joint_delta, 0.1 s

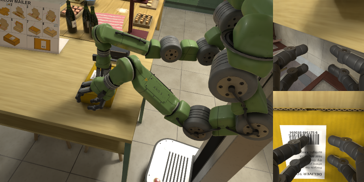R joints -20 16 62 29 49 -134 -32, 573 -21 869, 1 -1 -100, -20 98 -1, 30, tips 18 -23 147, 18 23 147, -18 23 147, -18 -21 147. L joints -3 -44 84 84 23 -102 43, 534 217 950, 63 13 -76, -75 -15 -65, 35, tips 18 26 147, 18 -25 147, -18 -25 147, -18 25 147. Torso joints 645. Base. Camera 219 668 1538, 17 -69 -70, -94 -33 9

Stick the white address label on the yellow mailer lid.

R509492547485529463516500t500500499i500500500m500500500r500500501 L499499501502500499501518t500510500i500490500m500489500r500511500
